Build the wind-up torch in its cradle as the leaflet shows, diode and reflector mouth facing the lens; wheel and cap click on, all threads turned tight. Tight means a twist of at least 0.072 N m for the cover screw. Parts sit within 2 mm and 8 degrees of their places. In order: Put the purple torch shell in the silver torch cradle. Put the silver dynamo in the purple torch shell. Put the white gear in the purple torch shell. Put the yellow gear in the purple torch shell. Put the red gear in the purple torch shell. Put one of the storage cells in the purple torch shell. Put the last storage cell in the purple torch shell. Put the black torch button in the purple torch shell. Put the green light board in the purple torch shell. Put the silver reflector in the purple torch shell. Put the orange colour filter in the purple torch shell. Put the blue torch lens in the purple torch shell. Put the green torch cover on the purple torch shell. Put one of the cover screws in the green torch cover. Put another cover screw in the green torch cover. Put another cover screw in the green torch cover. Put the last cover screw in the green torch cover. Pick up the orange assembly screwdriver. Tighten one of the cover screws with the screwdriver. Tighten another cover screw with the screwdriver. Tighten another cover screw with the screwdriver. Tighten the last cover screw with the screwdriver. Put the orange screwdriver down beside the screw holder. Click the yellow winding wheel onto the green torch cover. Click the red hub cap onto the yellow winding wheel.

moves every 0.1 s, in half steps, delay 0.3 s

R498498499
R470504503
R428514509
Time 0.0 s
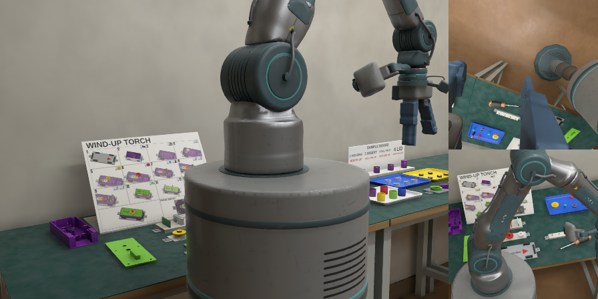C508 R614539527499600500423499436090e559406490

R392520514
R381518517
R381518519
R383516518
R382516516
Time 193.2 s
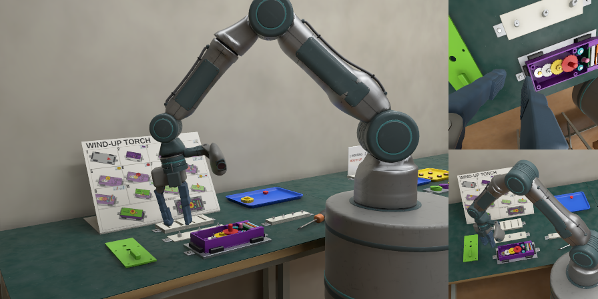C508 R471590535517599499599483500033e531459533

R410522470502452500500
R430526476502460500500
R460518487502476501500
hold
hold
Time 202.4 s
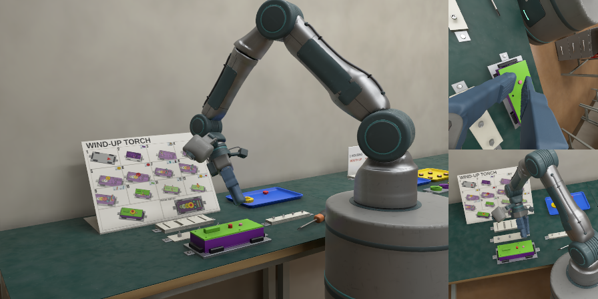C508 R513583562540579453483456412015e540459563

R562516567491536453500
R558526562491534453500
R553534557489532453500
R542546545487528456500
R530552532488524460500
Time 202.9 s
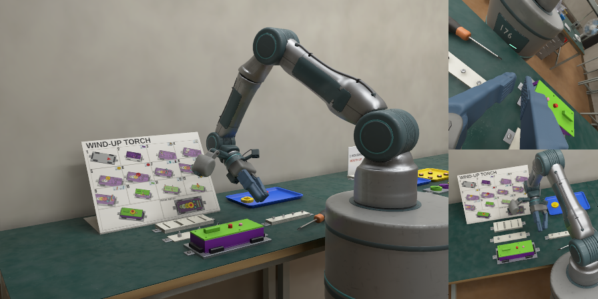C508 R528586580547555431436467431015e540475586

R518538514494514475500
R507514502
hold
hold
R500498500500500500500
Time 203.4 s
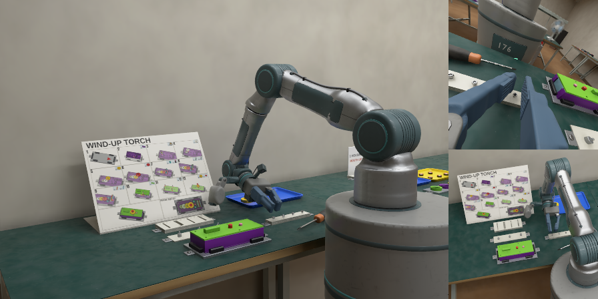C508 R538597591544530416414489451015e543498604

hold
R502506493500500500497
R506520484
R510526481
R508524490
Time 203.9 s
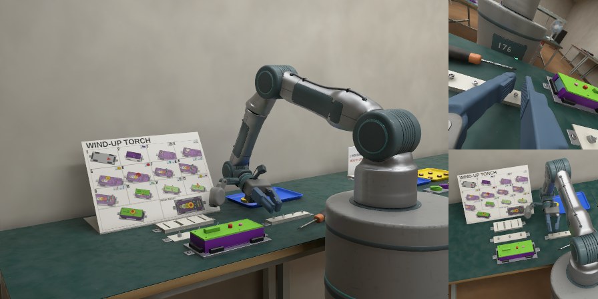C508 R537597591544531416414489451015e543498604

R504514499
hold
hold
R500500500
R500500500500500500496
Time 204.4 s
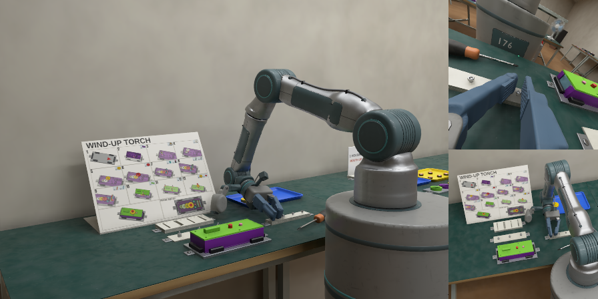C508 R539602589544530416414489451012e542501605

hold
hold
R502500500502500501500
hold
hold
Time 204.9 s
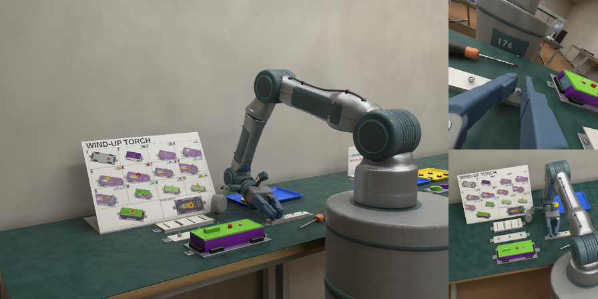C508 R539602589544530415413490451012e542502605

R501496498
R501484498
R499468496
R487446481500502502500
R474434459500504502500
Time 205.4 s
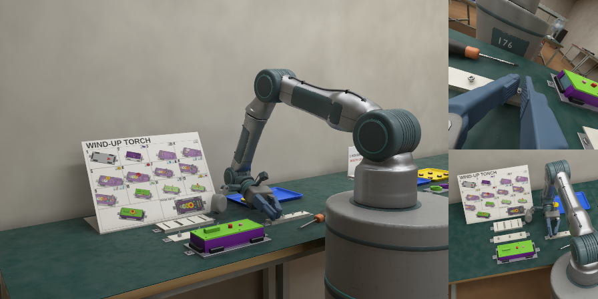C508 R539602589544531416414489451008e542501605

R454436439502506501500
R442448430502508501500
R432460424500508502500
R426470425499508504500
R422478426499508504500
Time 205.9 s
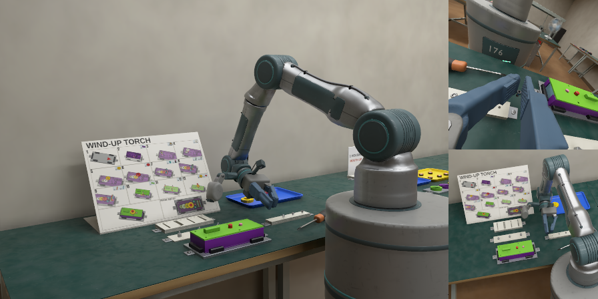C508 R534590582542532415413489453008e541489598

R419482427499510502500
R417486430499510502500
R416492432497508503500
R414498434497508503500
R412504435496508501500
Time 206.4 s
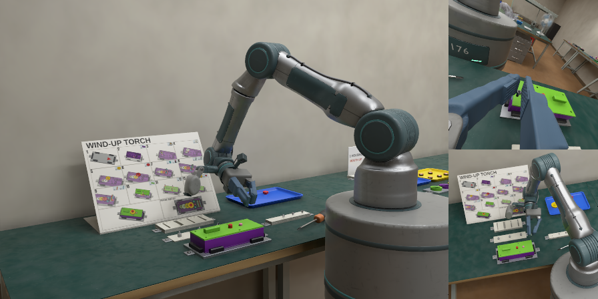C508 R515583563536534413410487458008e533482586

R411512437494508501500
R414522441494508501500
R422532451
R440536463499506502500
R464526480
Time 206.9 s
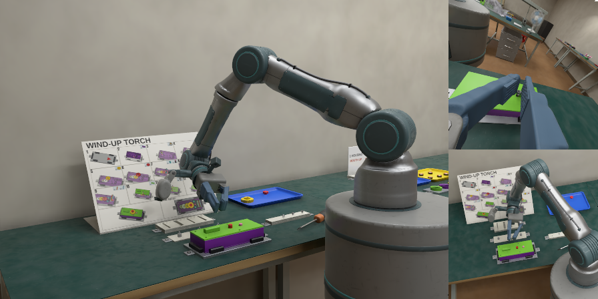C508 R493583546531532410408485463008e523487575

R488510493
hold
hold
hold
hold
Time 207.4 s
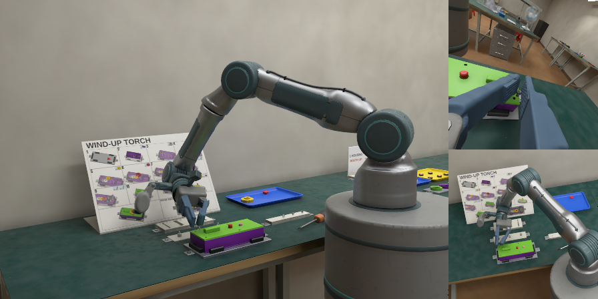C508 R480589538528530409407484467008e516496571

R502502501
R505506503
R505506503
R504506501
R504506499
R504506499
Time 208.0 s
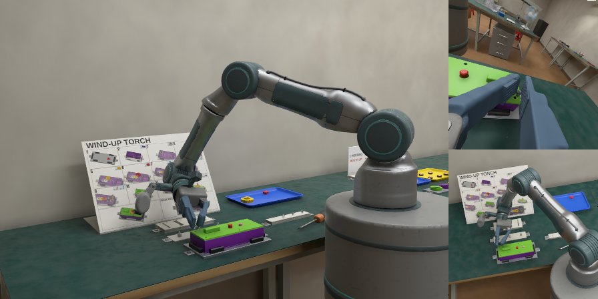C508 R480590538527530409407484467008e516497571

R502504500
R502506500
hold
hold
hold
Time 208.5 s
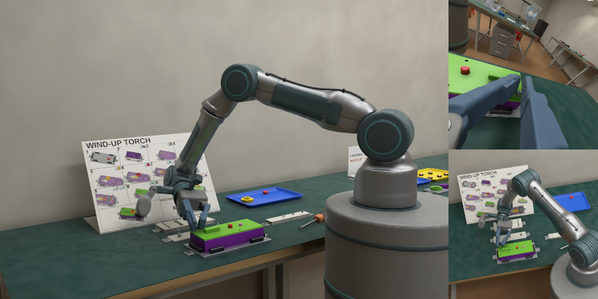C508 R480592538527530409407484467008e516498572

hold
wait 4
R502498501500500500509
hold
hold
hold
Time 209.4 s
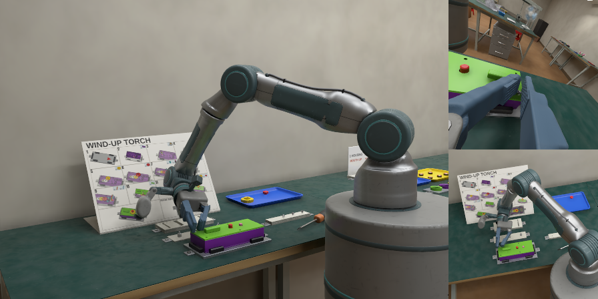C508 R480593538527530409407484467007e516499572

hold
R504498499
R504496499
R504488499
R509480504
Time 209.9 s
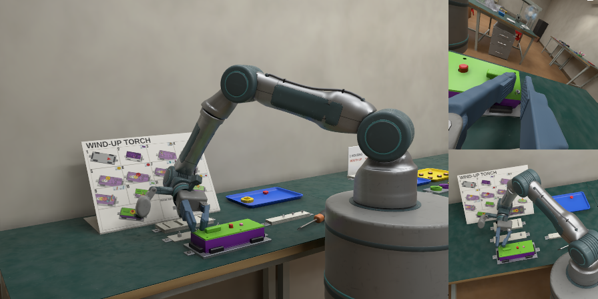C508 R480593538527530409407484467016e516499572

R534474523502498500500
R562474545502496500500
R584478560504494501500
R596484563504492499500
R599488562504492499500
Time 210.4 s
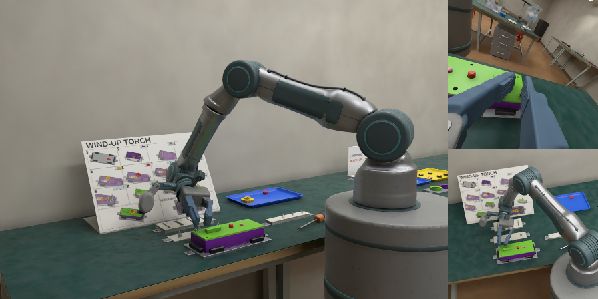C508 R484589541528531409407485466016e517496573

R602494564501492498500
R600496566501492498500
R599500569501492498500
R597502571503492497500
R596506573501490498500
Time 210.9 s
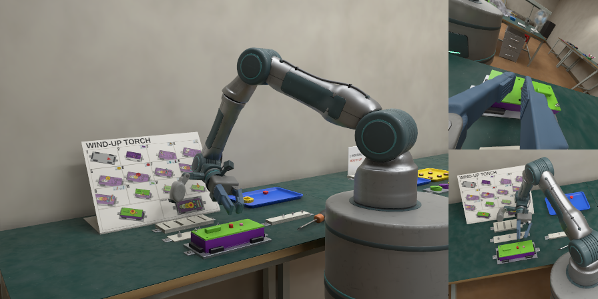C508 R508587558533533411409486461016e528487582

R591510577501490498500
R585514580500492498500
R580520584499492496500
R572528585499492496500
R557534581499492496500
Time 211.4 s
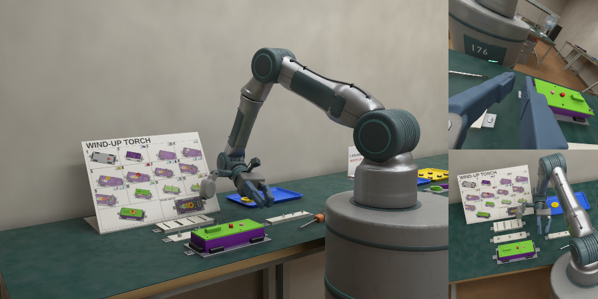C508 R531588576538533414411488456016e539486594

R541534568499492496500
R524524539
hold
hold
hold
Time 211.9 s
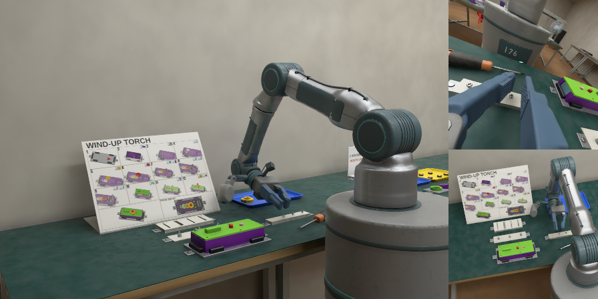C508 R545596596544530415413490452016e547496607

hold
hold
R498500499
hold
hold
hold
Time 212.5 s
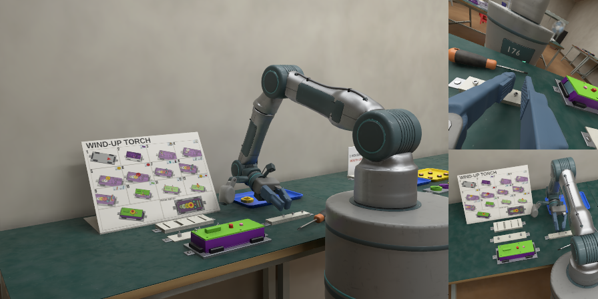C508 R546596597544530416414490451016e548498608

R507510486500500502496
R513522476
R512526481
R506520492500502500500
R502510500
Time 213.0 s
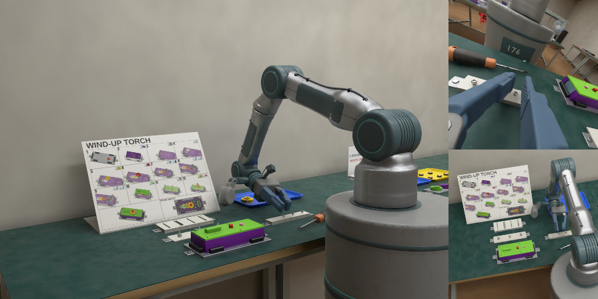C508 R546598595544531416414489451014e547498608

hold
hold
R500500500500500500496
hold
hold
hold
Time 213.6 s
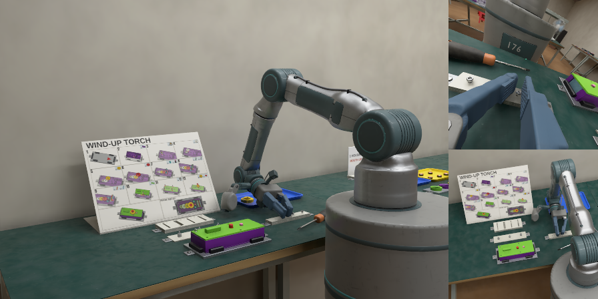C508 R547602594543530415413489452012e547501608

R500498498
hold
R500490498
R501476498
R491456488502502501500
R471438472501504504500
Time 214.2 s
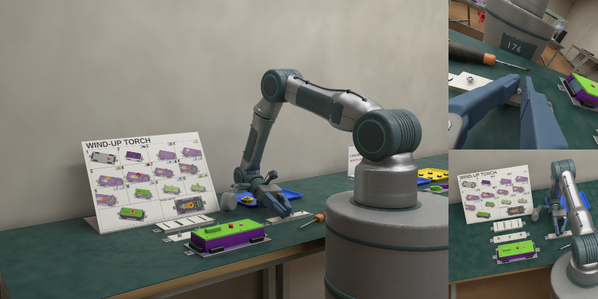C508 R547602594544530415413489452008e547501609

R447432451501506504500
R429444435500508502500
R418460425499510502500
R413472422499510502500
R413480420499510502500
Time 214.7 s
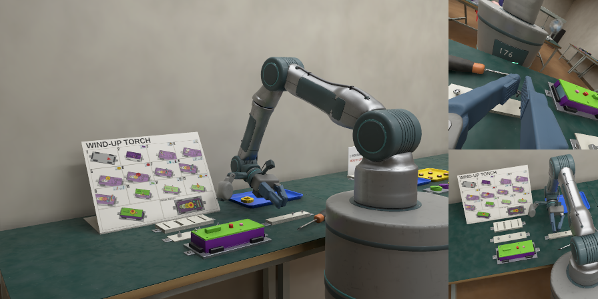C508 R542591589541532414412488454008e546491603

R410486419497510503500
R410494419497510503500
R410504419497512503500
R419516427497512503500
R434530440497510503500
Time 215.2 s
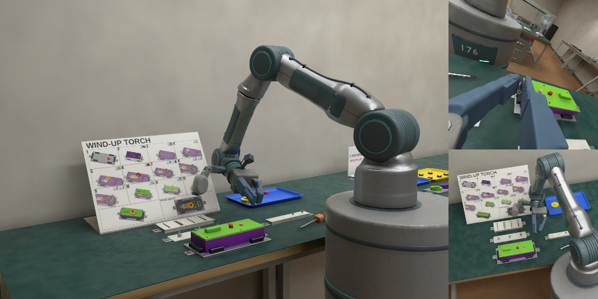C508 R520584569534532412409486460008e537484591

R458530461498508500500
R481518480
hold
hold
hold
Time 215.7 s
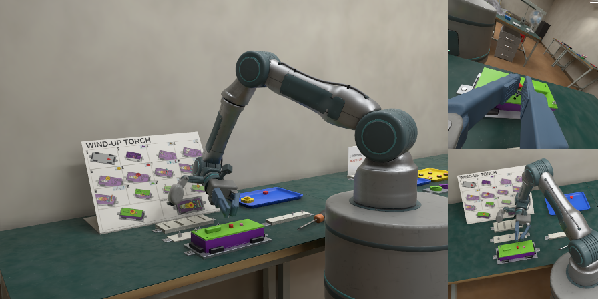C508 R502589553527530409407484467008e527489583

hold
hold
R504498501
hold
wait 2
R504498501
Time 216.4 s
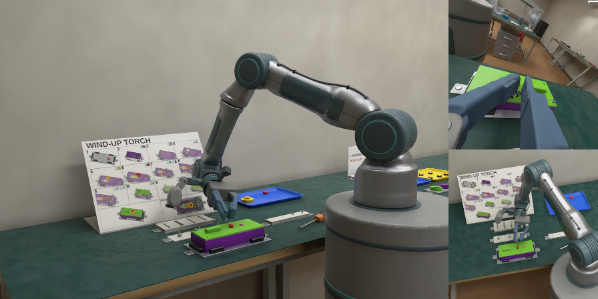C508 R501590552526530408407484468008e526490583

R508502500
R513504501
R510506500
R506506501
R502506500
R502506500
